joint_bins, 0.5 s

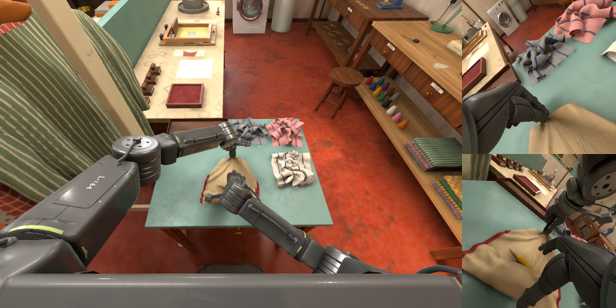R joints 10 11 -53 106 -17 -80 59, 418 1 864, 4 4 -100, 100 -7 4, 81, tips 13 -10 103, 20 90 104, 5 90 105, -8 34 55, -18 33 50. L joints 65 5 -100 51 56 -49 62, 586 -7 840, -24 -6 -97, -97 3 24, 0, tips 12 -35 106, 21 -39 104, 4 -41 106, -9 -36 47, -18 -35 43. Torso joints 838. Base. Head 0 54. Camera 127 0 1498, 58 0 -82, 0 -100 0

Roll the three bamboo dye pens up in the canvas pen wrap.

129 124 126 118 125 130 129 255 128 128 128 128 128 128 128 128 128 128 128 128 128 128 128 128 128 128 128 128 128 128 0 128 128 128 128 128 128 128 128 128 128 128 128 128 128 128 128 128 128 128 128 128
